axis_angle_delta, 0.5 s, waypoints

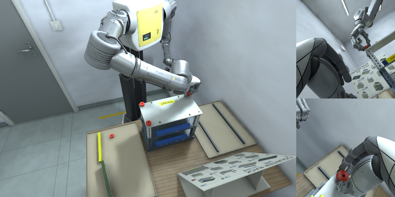R 536 -130 275, 0 0 -100, 23 97 0, 21, tips 15 31 134, 26 69 135, 8 68 136, -11 46 60. L 369 81 163, 75 -52 -42, -34 24 -91, 19, tips 12 -8 134, 22 -42 120, 5 -43 116, -11 -41 115. Base. Camera 825 -733 871, -50 50 -71, 72 70 -2

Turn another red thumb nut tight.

right position: 0.0 0.1 0.3; rotation: 0.00 0.00 1.00 48.5; gripper: 3.4; thumb: -0.1 -0.5 0.0; index: 0.0 0.5 0.0; middle: 0.0 0.9 -0.1; ring: 0.0 -0.2 0.5
left position: 0.0 -0.1 0.0; thumb: 0.0 0.0 0.0; index: 0.0 0.0 0.0; middle: 0.0 0.0 0.0; ring: 0.0 0.0 0.0
base: 0.0 0.0 0.0
